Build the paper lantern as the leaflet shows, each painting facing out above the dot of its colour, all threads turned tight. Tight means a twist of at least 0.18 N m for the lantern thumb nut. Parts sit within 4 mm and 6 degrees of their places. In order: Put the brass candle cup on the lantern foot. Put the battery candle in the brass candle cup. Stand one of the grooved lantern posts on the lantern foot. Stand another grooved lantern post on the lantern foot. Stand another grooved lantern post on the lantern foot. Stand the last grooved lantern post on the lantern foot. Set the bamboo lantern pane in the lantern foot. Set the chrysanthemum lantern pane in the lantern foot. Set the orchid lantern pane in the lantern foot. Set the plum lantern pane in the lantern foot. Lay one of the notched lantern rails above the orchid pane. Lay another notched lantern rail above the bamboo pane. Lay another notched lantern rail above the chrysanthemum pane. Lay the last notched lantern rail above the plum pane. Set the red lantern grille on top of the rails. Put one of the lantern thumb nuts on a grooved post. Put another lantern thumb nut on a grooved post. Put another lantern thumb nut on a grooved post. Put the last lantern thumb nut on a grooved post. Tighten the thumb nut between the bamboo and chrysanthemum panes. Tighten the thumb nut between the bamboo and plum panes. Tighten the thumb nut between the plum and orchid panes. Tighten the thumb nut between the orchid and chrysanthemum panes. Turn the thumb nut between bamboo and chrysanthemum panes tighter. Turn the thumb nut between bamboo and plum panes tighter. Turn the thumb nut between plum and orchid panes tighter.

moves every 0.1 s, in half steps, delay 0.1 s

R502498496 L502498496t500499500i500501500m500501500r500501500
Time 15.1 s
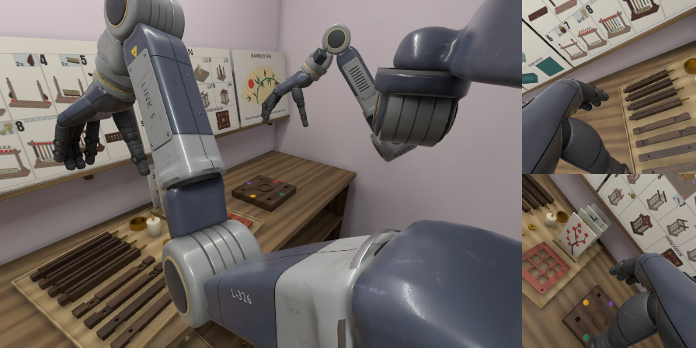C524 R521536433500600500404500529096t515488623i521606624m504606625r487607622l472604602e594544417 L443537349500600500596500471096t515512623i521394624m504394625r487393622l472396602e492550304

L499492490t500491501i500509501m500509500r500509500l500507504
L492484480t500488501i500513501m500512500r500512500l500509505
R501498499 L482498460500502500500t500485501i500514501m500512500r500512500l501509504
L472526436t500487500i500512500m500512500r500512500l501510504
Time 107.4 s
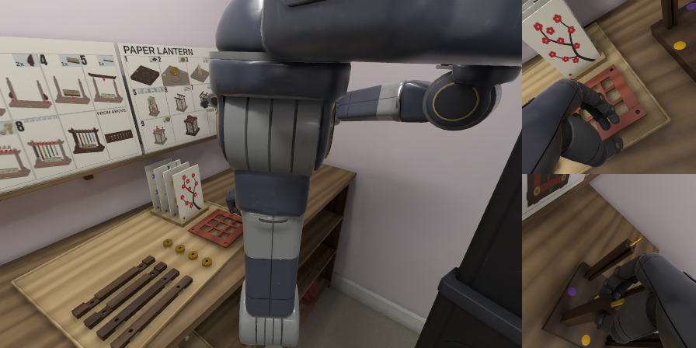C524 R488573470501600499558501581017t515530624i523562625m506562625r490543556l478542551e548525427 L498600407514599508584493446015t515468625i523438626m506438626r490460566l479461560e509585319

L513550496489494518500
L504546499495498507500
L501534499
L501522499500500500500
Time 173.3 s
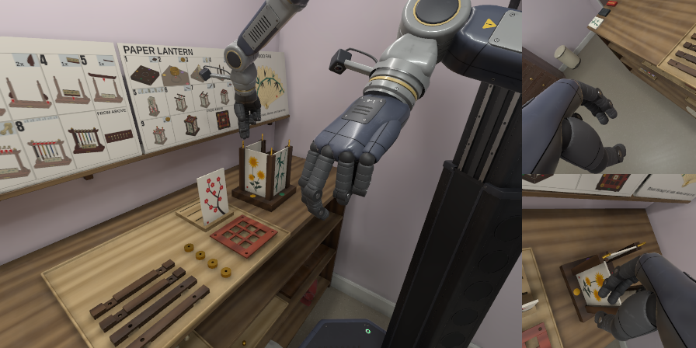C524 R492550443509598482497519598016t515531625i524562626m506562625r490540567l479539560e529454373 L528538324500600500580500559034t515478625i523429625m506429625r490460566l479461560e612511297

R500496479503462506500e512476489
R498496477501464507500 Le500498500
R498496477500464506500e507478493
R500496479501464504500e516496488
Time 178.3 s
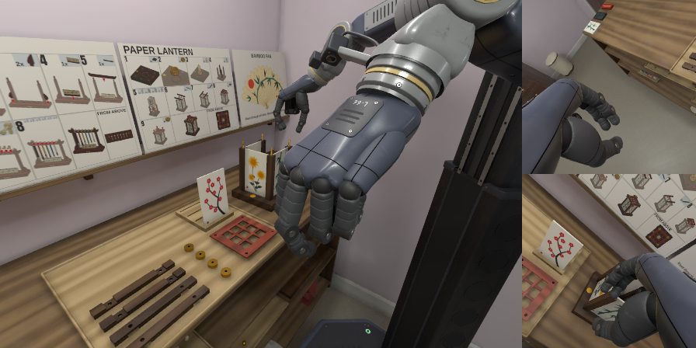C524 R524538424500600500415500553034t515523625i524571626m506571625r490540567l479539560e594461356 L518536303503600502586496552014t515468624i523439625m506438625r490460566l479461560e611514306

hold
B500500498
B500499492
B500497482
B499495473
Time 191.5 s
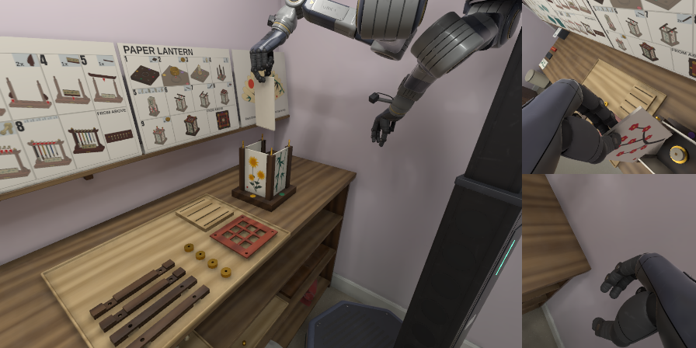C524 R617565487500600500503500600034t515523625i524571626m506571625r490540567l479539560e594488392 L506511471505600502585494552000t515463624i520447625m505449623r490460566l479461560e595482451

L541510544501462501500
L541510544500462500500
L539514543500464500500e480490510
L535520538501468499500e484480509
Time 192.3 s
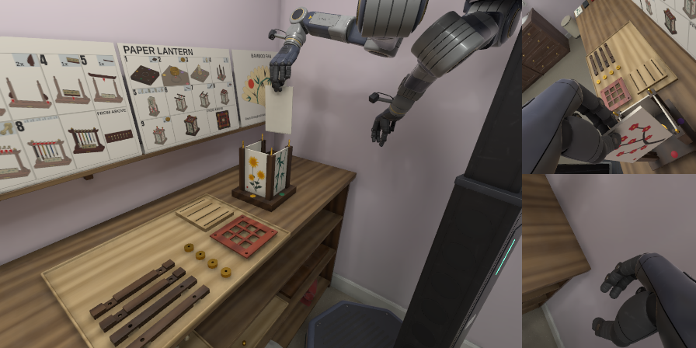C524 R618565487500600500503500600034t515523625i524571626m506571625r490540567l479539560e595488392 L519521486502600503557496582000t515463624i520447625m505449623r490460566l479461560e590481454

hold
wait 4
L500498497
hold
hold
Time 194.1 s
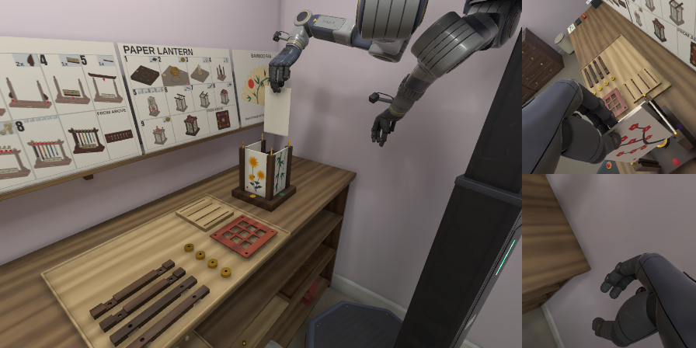C524 R618565487500600500503500600034t515523625i524571626m506571625r490540567l479539560e594488392 L518521486498600501566501575000t515463624i520447625m505449623r490460566l479461560e593483452

hold
L503506497
L503512497
L503522497
L501528499
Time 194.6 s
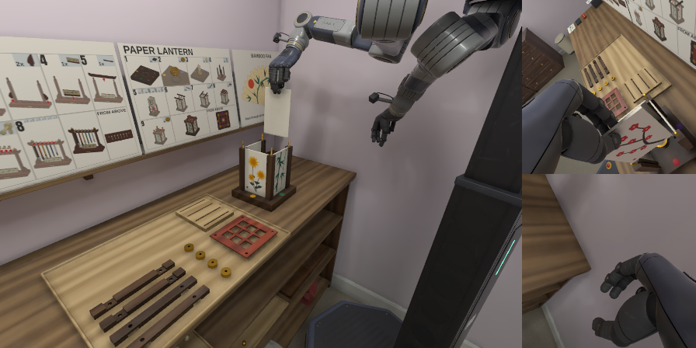C524 R617565487500600500503500600034t515523625i524571626m506571625r490540567l479539560e594488392 L518522486498600501566501575000t515463624i520447625m505449623r490460566l479461560e593484452

L501528499e500512497
L500524497e503504497
Le501502499
L501502499
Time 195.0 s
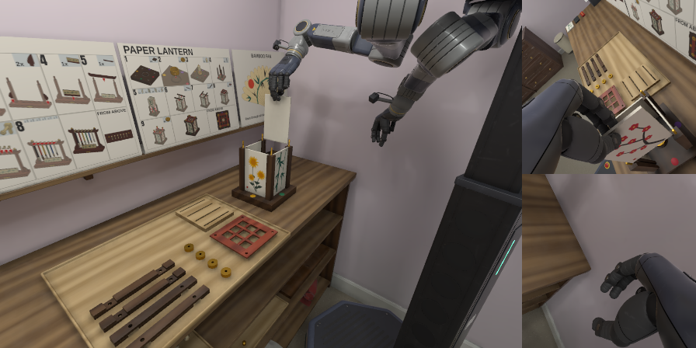C524 R617565487500600500503500600034t515523625i524571626m506571625r490540567l479539560e594488392 L518528486498600501566501575000t515463624i520447625m505449623r490460566l479461560e594487451

hold
hold
L500500497499502501500
L500502500
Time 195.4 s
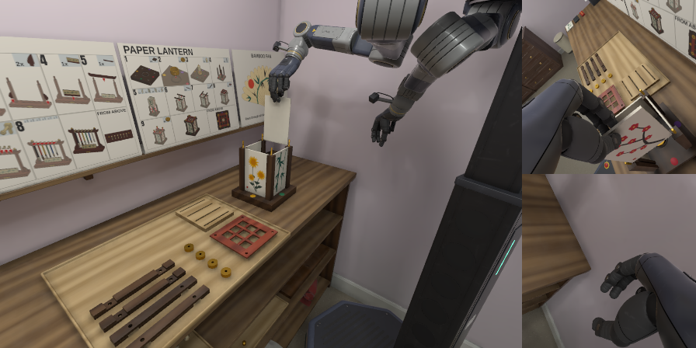C524 R617565487500600500503500600034t515523625i524571626m506571625r490540567l479539560e594488392 L518529486498600501566501575000t515463624i520447625m505449623r490460566l479461560e594487451

L500504500
L500506497
L502510496
L503512497
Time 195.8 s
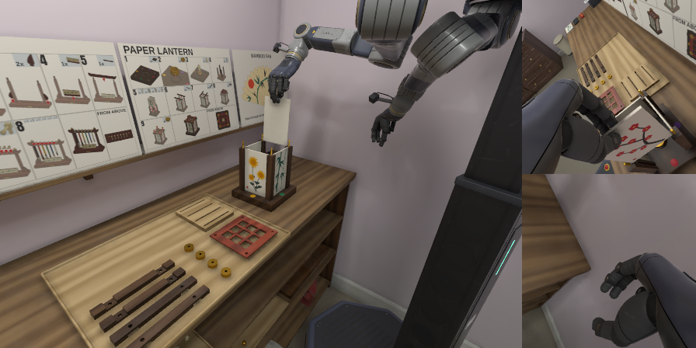C524 R617565487500600500503500600034t515523625i524571626m506571625r490540567l479539560e594488392 L518530486497600500567502575000t515463624i520447625m505449623r490460566l479461560e594488451

L501508499
hold
hold
hold
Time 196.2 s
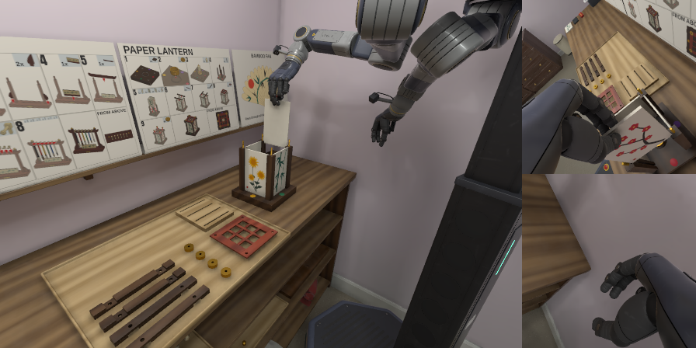C524 R617565487500600500503500600034t515523625i524571626m506571625r490540567l479539560e594488392 L518532486497600500567502575000t515463624i520447625m505449623r490460566l479461560e594489451

L500514497
L500530497
L500548497
L501562499e495526494
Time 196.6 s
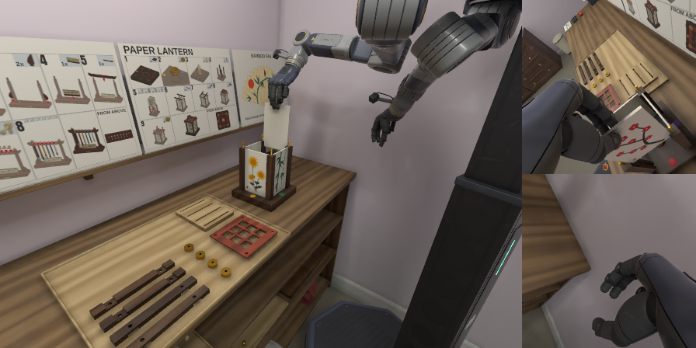C524 R617565487500600500503500600034t515523625i524571626m506571625r490540567l479539560e594488392 L518536486497600500567502575000t515463624i520447625m505449623r490460566l479461560e593491450

L503568497e493524495
L503570497e493524495
L500570497
L500568497
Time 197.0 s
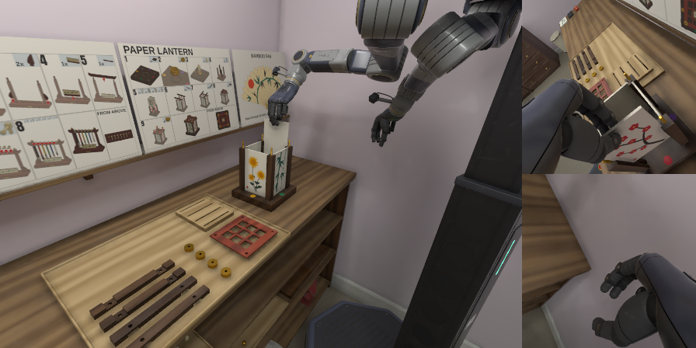C524 R617565487500600500503500600034t515523625i524571626m506571625r490540567l479539560e594488392 L518552486497600500567502575000t515463624i520447625m505449623r490460566l479461560e592497449

L500568497
L500564497
L501552499
L503538497500500497500
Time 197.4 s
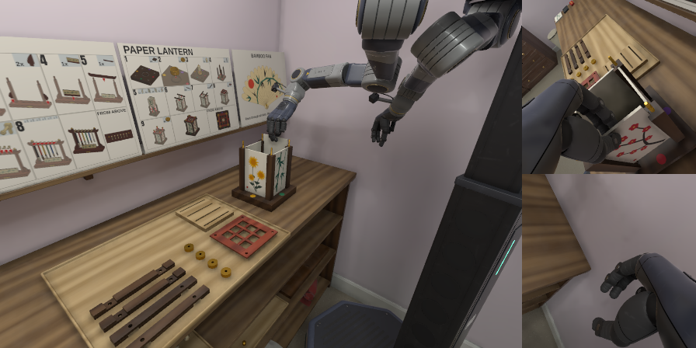C524 R617565487500600500503500600034t515523625i524571626m506571625r490540567l479539560e594488392 L518566486497600500567502575000t515463624i520447625m505449623r490460566l479461560e589504447

L503526497
L500518497500500500500e494500503
L501508499
hold
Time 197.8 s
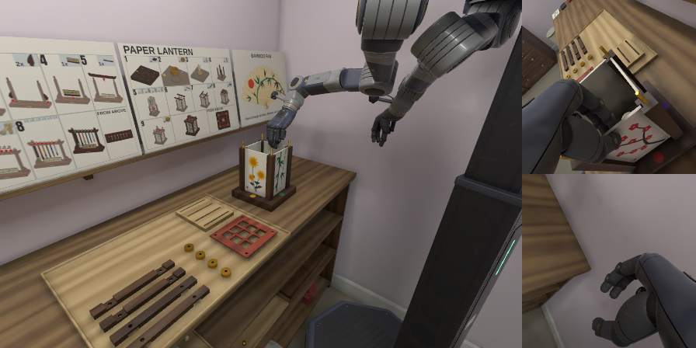C524 R617565487500600500503500600034t515523625i524571626m506571625r490540567l479539560e594488392 L518572485498600500566502575000t515463624i520447625m505449623r490460566l479461560e588506447

L501502499i501501499m499497501
Li501502499m499496502
Lt499492497m499497501
Lt500499499i499503499m500502499
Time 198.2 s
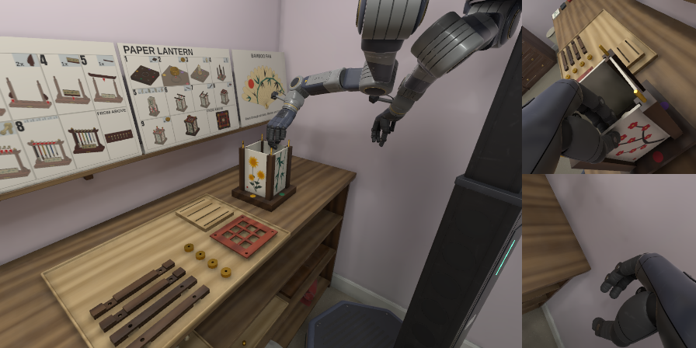C524 R618565487500600500503500600034t515523625i524571626m506571625r490540567l479539560e594488392 L518572486498600500566501575000t515461623i522445625m504446625r490460566l479461560e588506447

Lt500503501i499502500
L500498497t500504501i499500500m501501499
Lt500504501i499498500m501498500
L501498499t500504500i499496500m500496500
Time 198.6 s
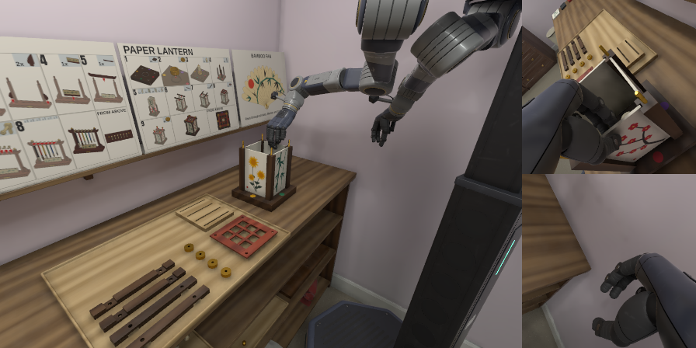C524 R617565487500600500503500600034t515523625i524571626m506571625r490540567l479539560e594488392 L518572485498600500566501575003t515465624i521445625m504447623r490460566l479461560e588506447

Lm500497500
Li501496500m500496500
Li502497500m501496501
Li503497500m501496501
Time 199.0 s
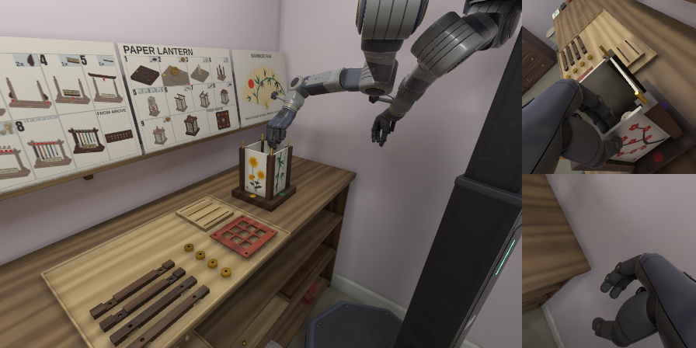C524 R617565487500600500503500600034t515523625i524571626m506571625r490540567l479539560e594488392 L518572486498600500566501575011t515468624i520441625m505442624r490460566l479461560e588506447

Lm501497501
Lt500501501m501498501
L501494499
L501478499i501499500
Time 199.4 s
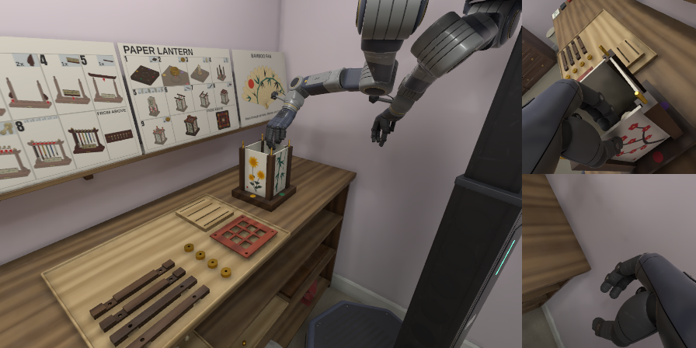C524 R617565487500600500503500600034t515523625i524571626m506571625r490540567l479539560e594488392 L518572486498600500566501575015t515469624i523439625m506439625r490460566l479461560e588506447

L500458497m500499500
L500442497
L501434499
L501442499e510472508
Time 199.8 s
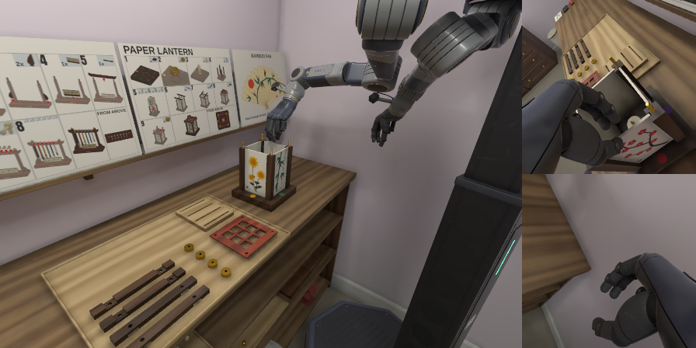C524 R617565487500600500503500600034t515523625i524571626m506571625r490540567l479539560e594488392 L518562486498600500567501575016t515469625i524438625m506438625r490460566l479461560e590503447

L500456497
L500478497
hold
hold
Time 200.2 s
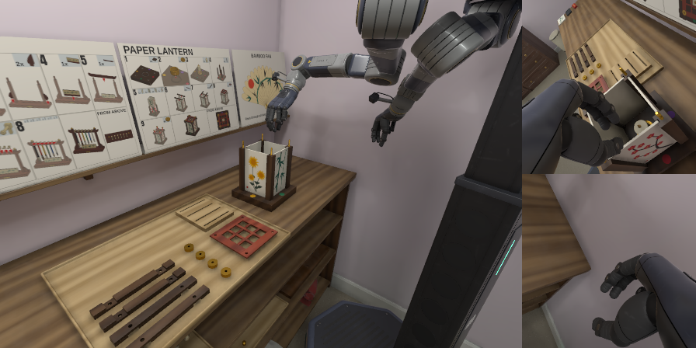C524 R617565487500600500503500600034t515523625i524571626m506571625r490540567l479539560e594488392 L518555486498600500567501575016t515469625i524438625m506437625r490460566l479461560e591499448

hold
Le492524494
L501498499e486542488
Le479548486
Le475546485
